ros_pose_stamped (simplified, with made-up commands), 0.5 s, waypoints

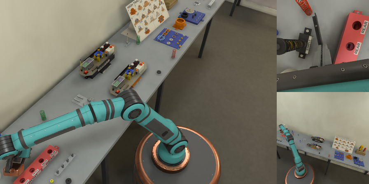R 786 427 916, 4 -39 -92, -99 -12 0, 1. Camera 201 1031 2125, 8 -68 -73, -98 -17 6
pose: {position: {x: 0.7864, y: 0.4275, z: 0.9162}, orientation: {x: 0.733, y: -0.650, z: 0.148, w: 0.134}}
gripper: {position: 0.0014}

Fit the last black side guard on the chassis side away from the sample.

pose: {position: {x: 0.7459, y: 0.3695, z: 1.0162}, orientation: {x: 0.733, y: -0.651, z: 0.148, w: 0.133}}
gripper: {position: 0.0026}
